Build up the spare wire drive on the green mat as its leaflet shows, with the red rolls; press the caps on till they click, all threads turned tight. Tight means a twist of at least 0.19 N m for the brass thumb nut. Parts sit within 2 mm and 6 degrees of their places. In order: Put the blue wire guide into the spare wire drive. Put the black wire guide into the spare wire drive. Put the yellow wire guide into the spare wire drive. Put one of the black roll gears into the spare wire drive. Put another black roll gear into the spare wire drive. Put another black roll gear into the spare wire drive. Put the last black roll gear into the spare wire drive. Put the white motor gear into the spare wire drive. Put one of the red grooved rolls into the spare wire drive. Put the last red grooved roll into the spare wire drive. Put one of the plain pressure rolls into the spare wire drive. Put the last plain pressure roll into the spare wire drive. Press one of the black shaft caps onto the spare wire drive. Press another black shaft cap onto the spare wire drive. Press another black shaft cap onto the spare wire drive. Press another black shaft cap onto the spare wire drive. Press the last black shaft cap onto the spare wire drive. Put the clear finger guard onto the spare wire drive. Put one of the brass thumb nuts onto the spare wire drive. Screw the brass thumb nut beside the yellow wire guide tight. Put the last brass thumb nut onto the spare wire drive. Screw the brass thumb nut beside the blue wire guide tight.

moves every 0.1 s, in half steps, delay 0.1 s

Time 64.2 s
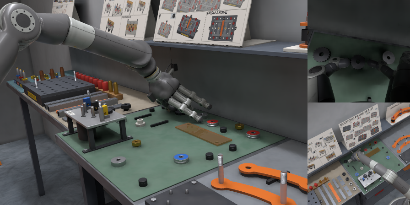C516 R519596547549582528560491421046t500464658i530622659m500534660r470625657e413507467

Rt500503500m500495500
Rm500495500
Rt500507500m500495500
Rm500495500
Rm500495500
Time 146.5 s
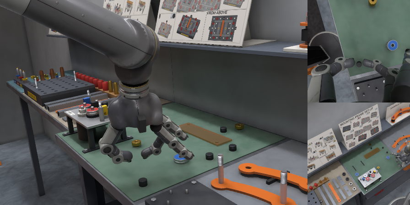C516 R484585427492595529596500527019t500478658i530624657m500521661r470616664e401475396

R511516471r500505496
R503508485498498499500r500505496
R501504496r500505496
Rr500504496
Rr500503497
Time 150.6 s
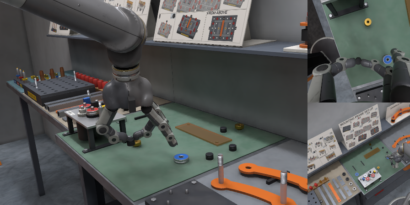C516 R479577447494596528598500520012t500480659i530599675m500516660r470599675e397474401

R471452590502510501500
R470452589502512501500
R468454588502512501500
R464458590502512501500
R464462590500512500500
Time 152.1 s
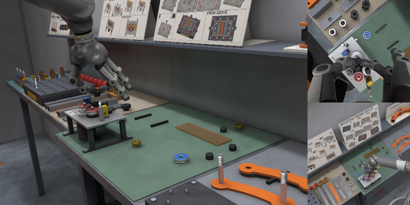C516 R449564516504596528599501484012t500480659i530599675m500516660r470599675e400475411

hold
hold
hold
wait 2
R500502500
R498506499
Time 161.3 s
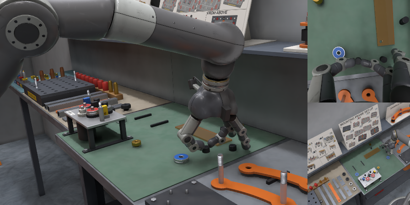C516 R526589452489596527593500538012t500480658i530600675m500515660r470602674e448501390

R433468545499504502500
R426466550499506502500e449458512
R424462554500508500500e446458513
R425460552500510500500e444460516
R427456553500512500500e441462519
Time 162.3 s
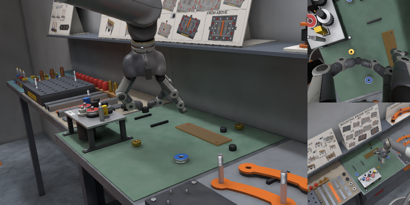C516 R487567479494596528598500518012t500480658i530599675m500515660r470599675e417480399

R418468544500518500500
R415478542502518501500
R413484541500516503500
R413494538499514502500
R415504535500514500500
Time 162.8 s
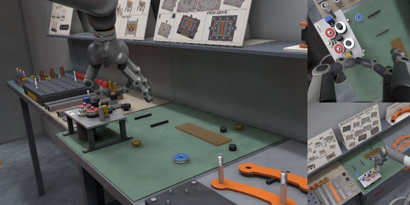C516 R464561492499596529600500502012t500480658i530599675m500515660r470599675e396474406

R427512526500512500500
R444516519500508500500
R467518511502504501500
R484514505
R494508501
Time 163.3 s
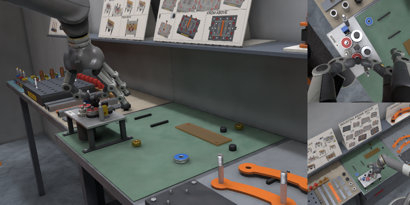C516 R449564497502596529600500493012t500480658i530599675m500515660r470599675e382473408

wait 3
R500500500
hold
hold
R499502502
R498506503
R499510502
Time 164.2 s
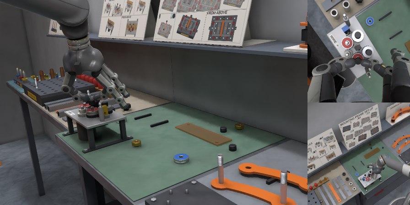C516 R449565497502596529600500494012t500480658i530599675m500515660r470599675e382473408

R500512500
R500514500
R499516502
R500518500
R500516500
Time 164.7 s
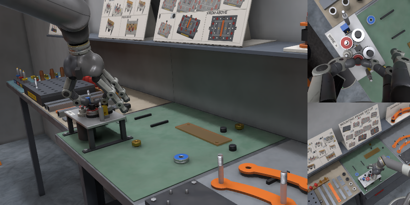C516 R448569498501596529600500494012t500480658i530599675m500515660r470599675e384473408

R500514500
Ri500500499m500486494
hold
Ri500499500
Ri500496501
R499506502
R499498502
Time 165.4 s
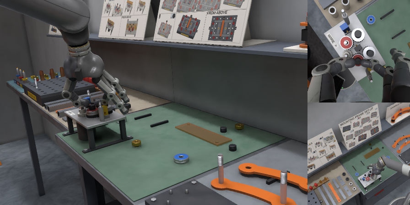C516 R448569498502596529600500494012t500479658i530596676m500515660r470599675e384473408

R499494502
R499494502
R499494502
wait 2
Rt500505497m500493497
Rt500499500m500499500
Rt500498500m500501500
Rt500497500m500503499
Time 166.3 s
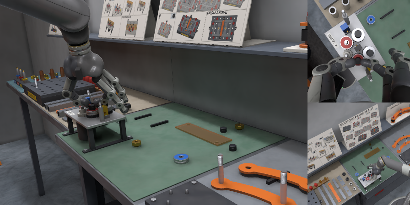C516 R448569497502596529600500494012t500480659i530594676m500515661r470599675e383473408

Rt500495500m500505499
Rt500498500i500507497m500505500r500506497
Ri500515492m500503500r500514491
Rt500501500i500522488r500514491
R503494500i500519488r500512492
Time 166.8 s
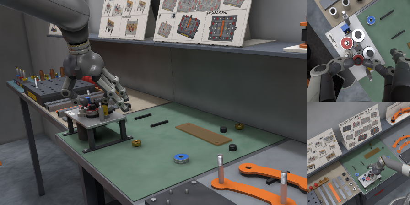C516 R448568498502596529600500494020t500476658i530600673m500520661r470605672e383473408

R504486498500502500500i500515489r500512491
R518480496500504500500i500509493r500510492
R539478491500506500500t500501499i500506495r500507494
R565482483500510500500
R582492476500512500500r500502498
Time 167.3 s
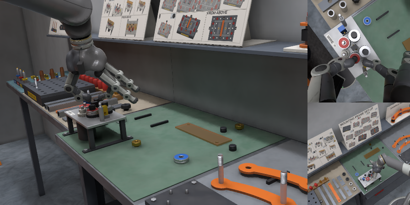C516 R453564497503596529600500491020t500477658i530624658m500520661r470623659e384473408

R593502474502514501500i500503497e571506485
R600510471503516500500e575510482
R600514468502516497500r500502498e567512482
R594518467502514497500r500503497
R593524464504514498500
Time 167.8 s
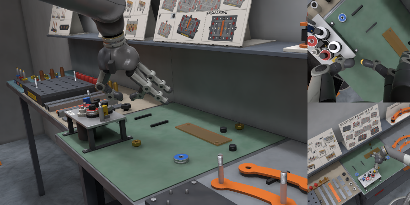C516 R478565489506595530597500478019t500478658i530622659m500520661r470622659e403475404

R594526462505514496500
R591528460506516495500
R587530459506514495500
R586532456507512493500
R586534454507512493500e546522474
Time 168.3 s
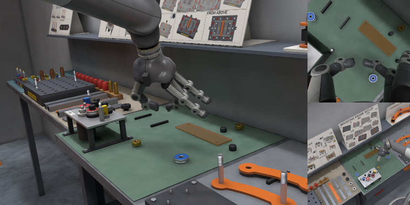C516 R504572478513594533594500465019t500478658i530622659m500520661r470622659e418480400

R584532452509512491500
R585532451511510491500
R584532452513508489500
R582532451514506488500
R575530455513504489500
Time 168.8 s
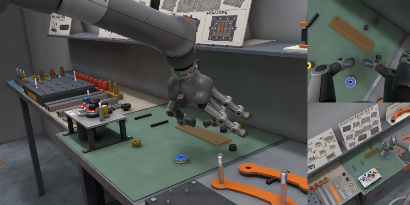C516 R528582465522589540590497456019t500478658i530622659m500520661r470622659e431487392

R563524461511504491500e535532459
R546520471509502491500
R527514483506502492500
R512508494
R504504498501500498500
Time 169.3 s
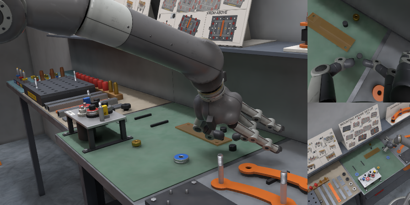C516 R543588456529583547588495454019t500478658i530622659m500520661r470622659e440495383

hold
hold
hold
hold
hold
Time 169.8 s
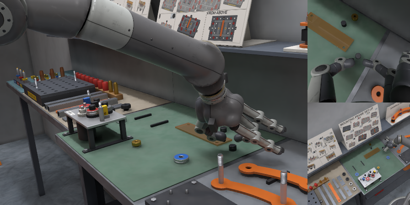C516 R544589455530583547588494453019t500478658i530622659m500520661r470622659e440495383

hold
hold
R499498502
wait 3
R500504503t500497500m500503499
R504508505
R506514509m500503500
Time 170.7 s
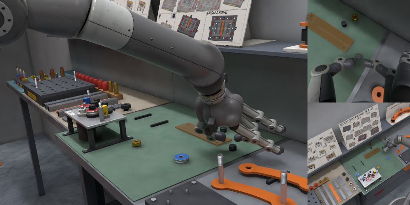C516 R544589456530583547588494454021t500477658i530622659m500521660r470622659e440495383

R508518513
R509520514
R509520514
R506514509
R504510505
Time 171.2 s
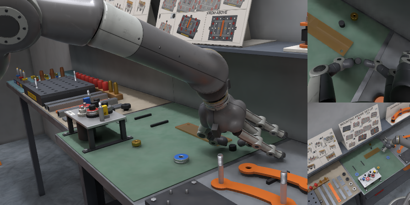C516 R546594459530583547588495454025t500475658i530622659m500523660r470622659e444498385

R500504503
hold
Rr500502498
Rr500504496
Rt500505501i500503498m500496500r500503497
Rm500495500
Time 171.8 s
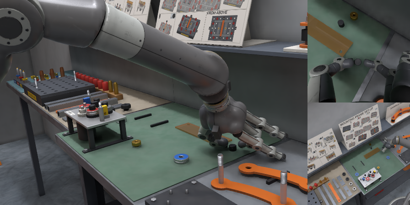C516 R546595460530583547588494453025t500475657i530622659m500523660r470622659e445499385

Rt500505500m500495500
Rt500504500m500495500
Rm500495500
Rt500503500m500495500
Rt500499499m500499499
Rt500502498i500497503m500495497r500501499
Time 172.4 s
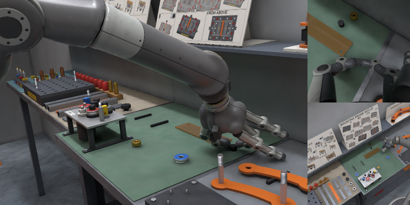C516 R546595460530583547588494453012t500481659i530625657m500516661r470622660e445499385

Ri500494505r500499500
Rt500503498i500493506m500494497r500498501
R499498502t500504498i500493506r500498502
R499494502i500492506m500493497r500498502
R499492502t500505498m500492497r500498502
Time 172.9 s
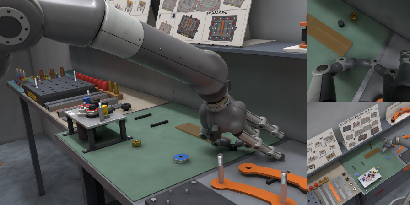C516 R546594460530583547588494453012t500480658i530617663m500516660r470618663e445499385

R496488502m500491496r500497502
R491482506t500506497i500494504m500490495r500496503
R476476512500504500500t500504498i500492505m500493497r500495504
R460470521500508500500i500492505r500492505
R442466532500510500500t500505497i500493504m500493496r500494504
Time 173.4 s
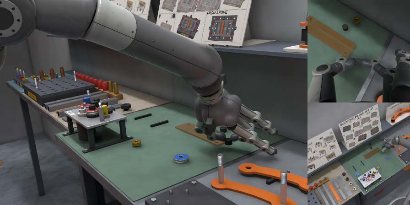C516 R543590462531583547587494452012t500480658i530607670m500515661r470613667e442496386

R429464540500510500500i500494503r500495503
R419464543500512500500t500506497i500495503m500491495r500494503
R417466543500512500500t500507497i500495502m500490495e423456531
R415466545500512500500t500507496i500496502m500488494r500495503
R417466543499512502500t500508496m500487493r500494503
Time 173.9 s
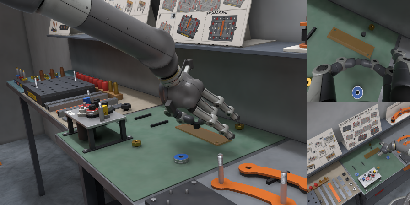C516 R522580473537582543581494442012t500480658i530598675m500515661r470602673e423483394

R414464544499510502500t500509495i500497501m500486492
R415464542500510500500r500497501
R417462539500512500500r500497501
R416460538499512502500r500497501
R416460538499510502500
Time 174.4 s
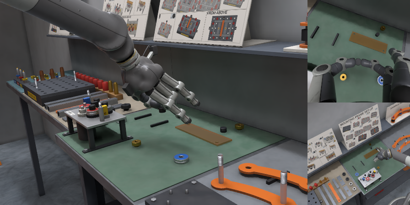C516 R499570484542582539574494433012t500480658i530594676m500515661r470596676e399474404

R417460536500510503500
R417458536500510500500
R417458536500510500500
R416460538499510502500e423504514
R416462538499508502500
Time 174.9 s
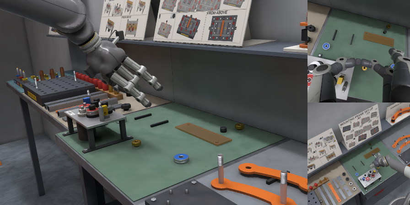C516 R476559494545582534566495426012t500480658i530594676m500515660r470595676e376473408

R416464538499508502500
R415466539499508502500e457506491
R413474541500508500500e481502479
R415488542500506500500e495500476
R424516536499506502500e515496483
